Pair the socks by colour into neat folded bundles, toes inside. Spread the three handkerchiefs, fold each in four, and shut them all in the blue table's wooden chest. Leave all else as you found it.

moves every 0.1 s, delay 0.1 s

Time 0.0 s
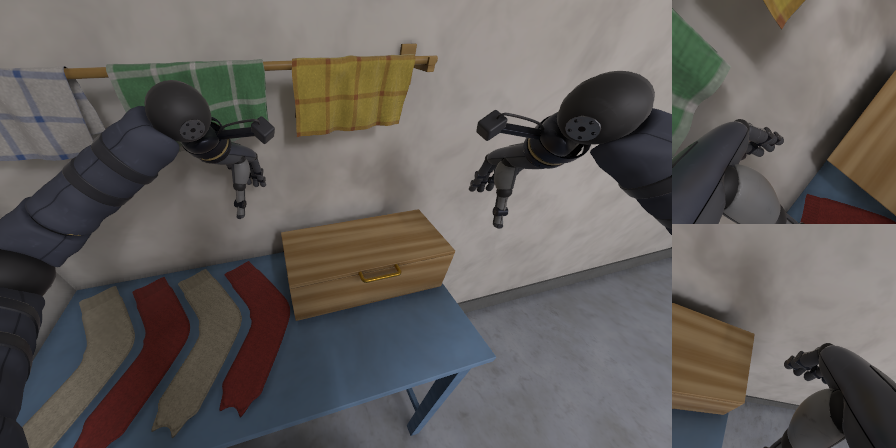C539 R574564355500600500509500600096t515488623i521606624m504606625r487607622l472604602e625555283 L458568365500600500492500400096t515512623i521394624m504394625r487393622l472396602e395560305 E505539

hold
E510499
E535496
E568493
E598489
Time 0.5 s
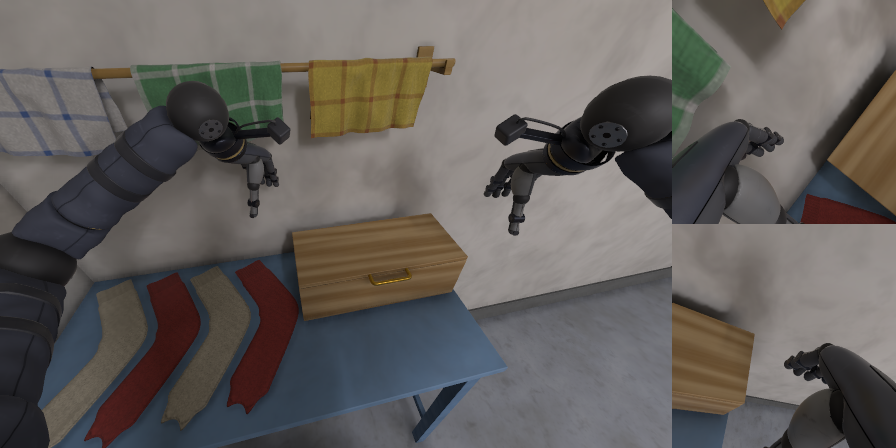C538 R584564348500600500517500599096t515488623i521606624m504606625r487607622l472604602e629556273 L469569369500600500484500401096t515512623i521394624m504394625r487393622l472396602e402560313 E510539

E613488
E611488
E590490
E556494
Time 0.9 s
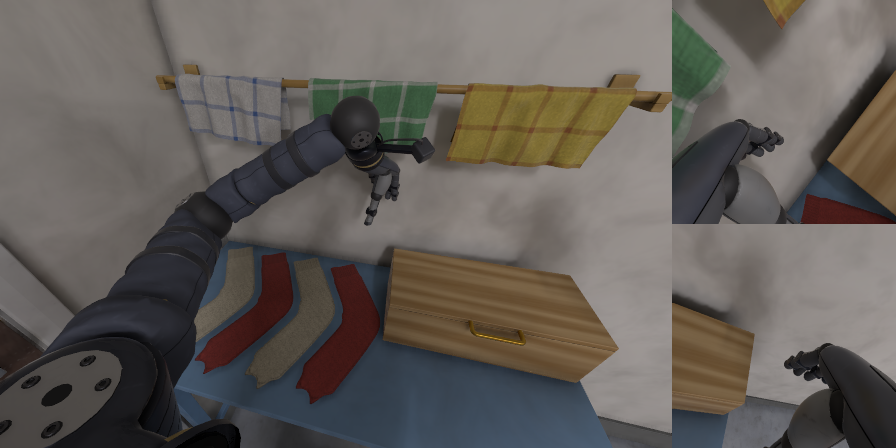C535 R631565293500600500563500577096t515488623i521606624m504606625r487607622l472604602e633557205 L541570367500600500437500422096t515512623i521394624m504394625r487393622l472396602e455561352 E540536

hold
hold
hold
hold
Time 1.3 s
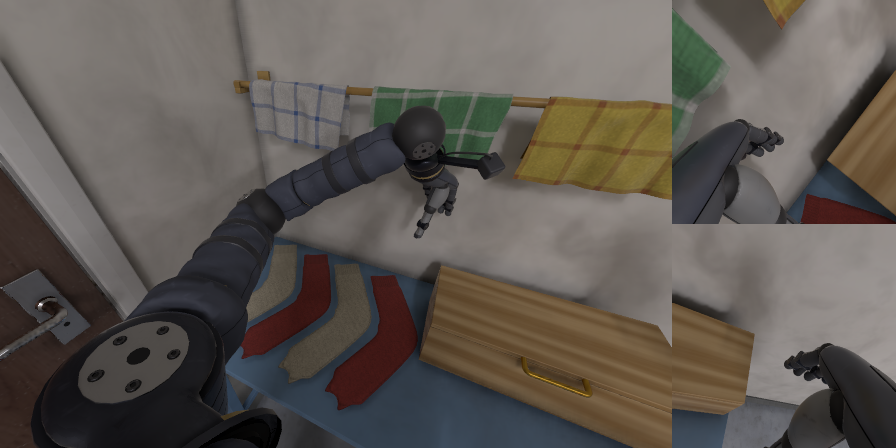C534 R636566280500600500570500571096t515488623i521606624m504606625r487607622l472604602e630557193 L553570363500600500430500428096t515512623i521394624m504394625r487393622l472396602e467561356 E545535

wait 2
E502499
E518496
E547489
E580480
E606474
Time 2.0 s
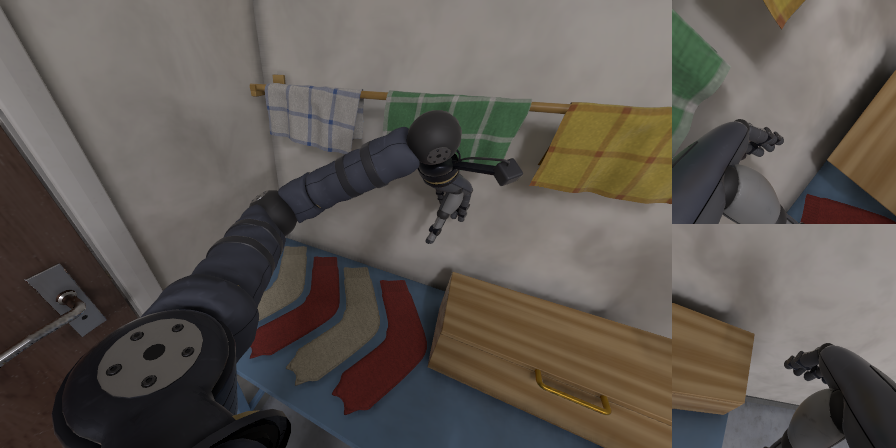C533 R641566265500600500578500563096t515488623i521606624m504606625r487607622l472604602e625557179 L568570356500600500422500437096t515512623i521394624m504394625r487393622l472396602e481562359 E552533

E616472
E608474
E583480
hold
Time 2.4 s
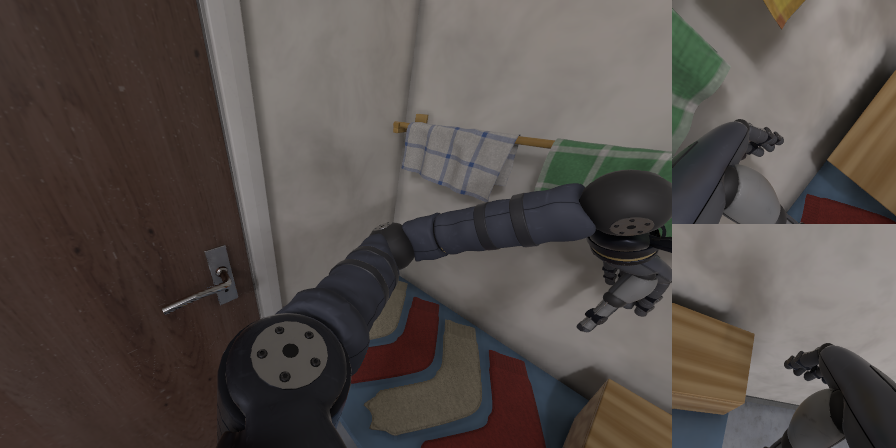C526 R641568196500600500598500520096t515488623i521606624m504606625r487607622l472604602e587560128 L619573311500600500402500480096t515512623i521394624m504394625r487393622l472396602e543564354 E579527

hold
hold
hold
hold
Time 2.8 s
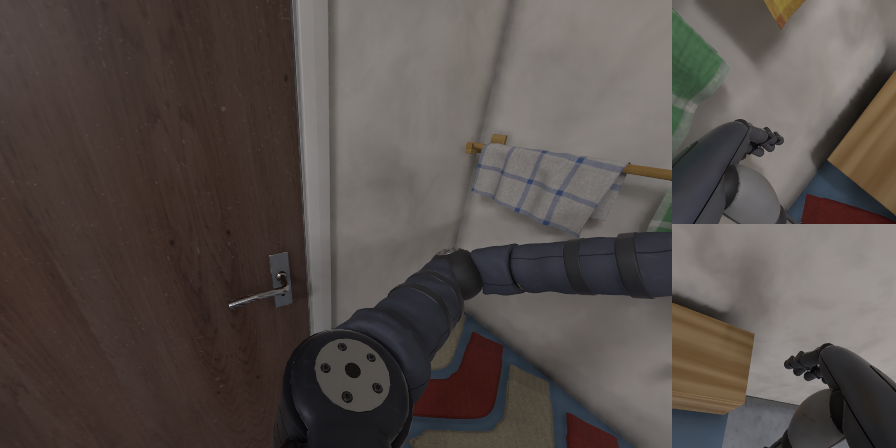C524 R636569180500600500600500508096t515488623i521606624m504606625r487607622l472604602e575560118 L627573297500600500400500491096t515512623i521394624m504394625r487393622l472396602e557565348 E586525

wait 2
E499499
E489499
E472500
E450500
E428500
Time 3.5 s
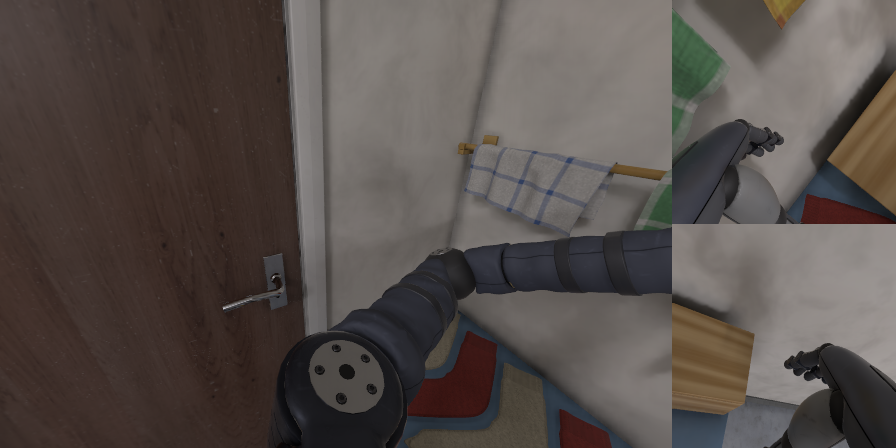C524 R639569190500600500599500515096t515488623i521606624m504606625r487607622l472604602e582560124 L623573305500600500401500484096t515512623i521394624m504394625r487393622l472396602e549565352 E582525

E406500
E385500
E367500
E352500
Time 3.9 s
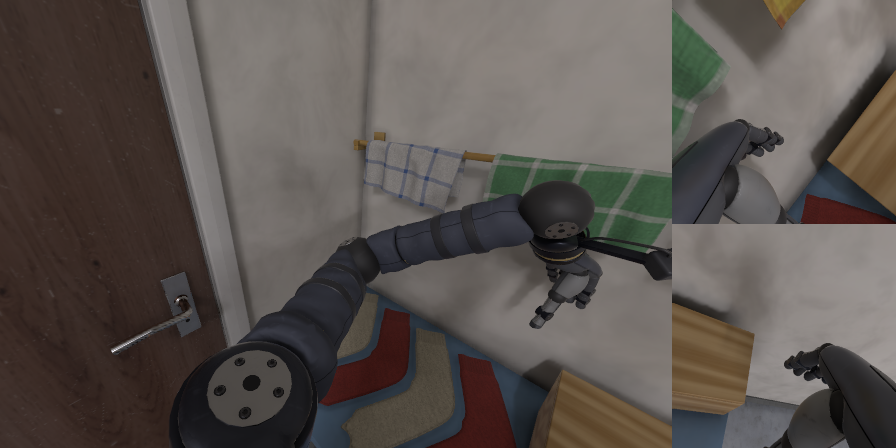C524 R644569249500600500584500554096t515488623i521606624m504606625r487607622l472604602e619560165 L581573347500600500416500445096t515512623i521394624m504394625r487393622l472396602e495565359 E558525

E339500
E329500
E322500
E319500
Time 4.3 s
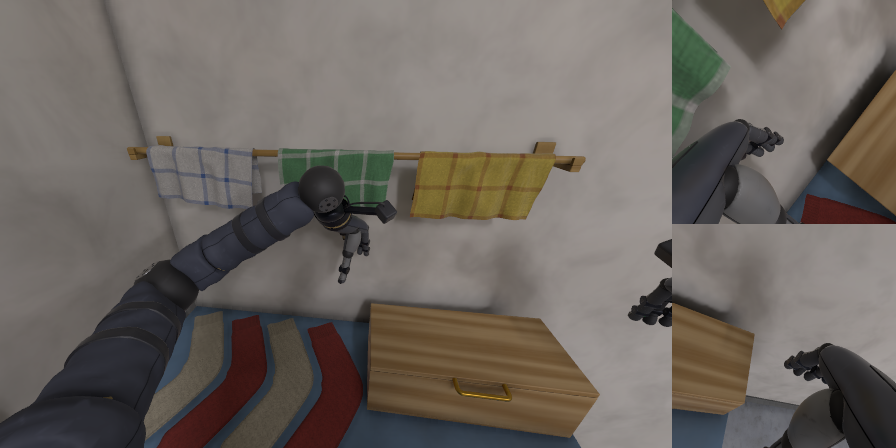C524 R607569326500600500537500593096t515488623i521606624m504606625r487607622l472604602e635560243 L498573370500600500463500407096t515512623i521394624m504394625r487393622l472396602e421565330 E522525

E319500
E322500
E328500
E338500
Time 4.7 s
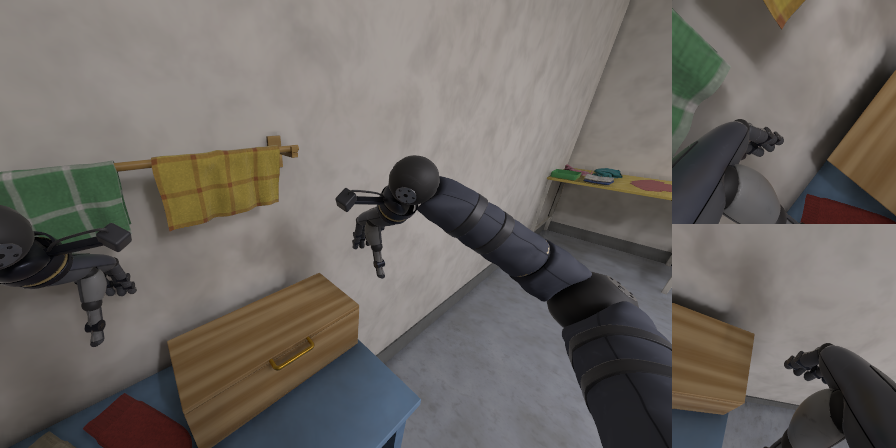C524 R492569370500600500450500587096t515488623i521606624m504606625r487607622l472604602e574560340 L390573313500600500550500413096t515512623i521394624m504394625r487393622l472396602e373565227 E471525

E351500
E367500
E385500
E405500
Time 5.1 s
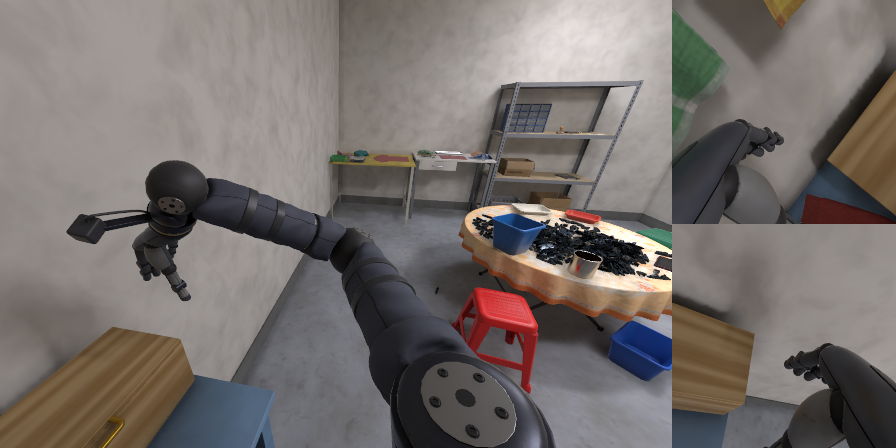C524 R409569334500600500408500539096t515488623i521606624m504606625r487607622l472604602e492560360 L363573227500600500592500462096t515512623i521394624m504394625r487393622l472396602e401565149 E433525

E427500
E451500
hold
hold
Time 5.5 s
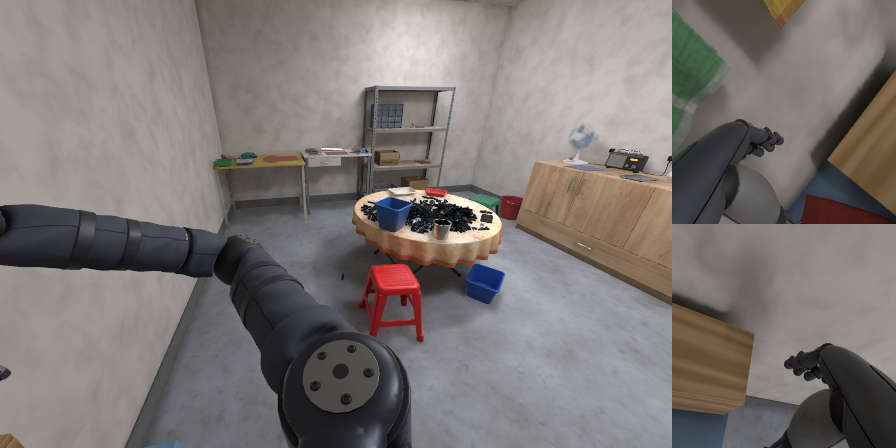C524 R381569300500600500400500509096t515488623i521606624m504606625r487607622l472604602e452560350 L371573183500600500600500492096t515512623i521394624m504394625r487393622l472396602e431565121 E416525

hold
hold
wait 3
E503501
E521508
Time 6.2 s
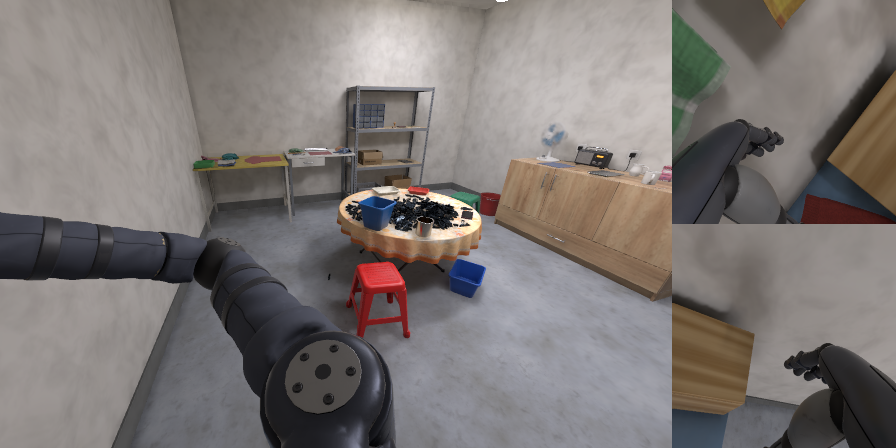C524 R380569297500600500400500507096t515488623i521606624m504606625r487607622l472604602e450560349 L372573181500600500600500494096t515512623i521394624m504394625r487393622l472396602e433565120 E414525

E551518
E585531
E613541
E630547
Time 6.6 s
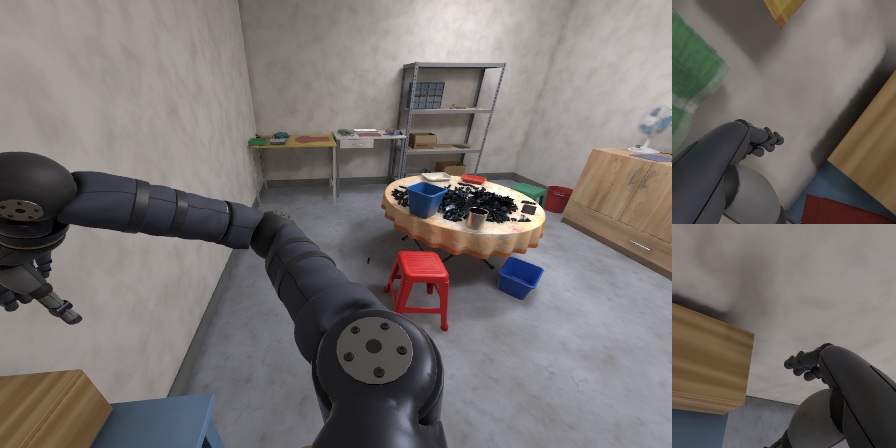C531 R407567333500600500407500537096t515488623i521606624m504606625r487607622l472604602e489558361 L363571224500600500593500464096t515512623i521394624m504394625r487393622l472396602e403563147 E432531

E634548
E623544
E599535
E564523
